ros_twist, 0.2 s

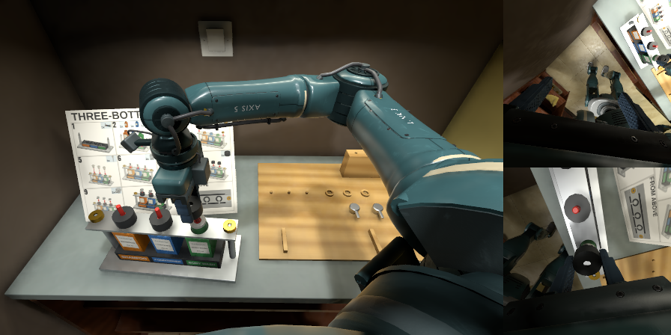R 403 -120 193, 0 0 -100, 77 -64 0, 41. L 331 253 542, 0 0 -100, 0 -100 0, 110. Base. Head -35 41. Camera 98 -48 549, 61 -43 -66, -58 -82 0

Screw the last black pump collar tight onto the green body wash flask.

right_twist: {linear: {x: -0.008, y: -0.009, z: -0.020}, angular: {x: 0.00, y: 0.00, z: 0.00}}
right_gripper: {position: 0.033}
left_twist: {linear: {x: 0.000, y: 0.000, z: 0.000}, angular: {x: 0.00, y: 0.00, z: 0.00}}
left_gripper: {position: 0.110}
cmd_vel: {linear: {x: 0.000, y: 0.000}, angular: {z: 0.00}}
head: {pan: 0.00, tilt: 0.00}
